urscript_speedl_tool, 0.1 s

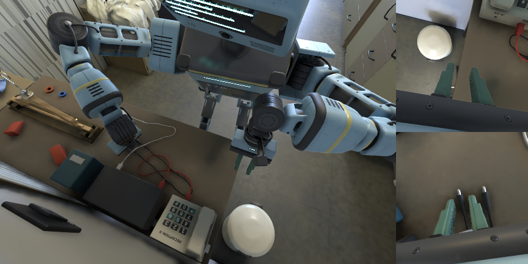R -292 652 328, -28 94 21, 61 0 79, 23. L 130 535 190, -12 94 -30, -92 0 38, 27. Base. Camera 669, -1 86 51, 100 1 0

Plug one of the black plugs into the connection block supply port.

speedl(in_tool([-0.003, 0.000, 0.009, -0.03, 0.01, 0.08]), a=5) # right
rq_move(202) # right
speedl(in_tool([0.000, 0.000, 0.000, 0.00, 0.00, 0.00]), a=5) # left
rq_move(193) # left
set_base([0.000, 0.000, 0.00])
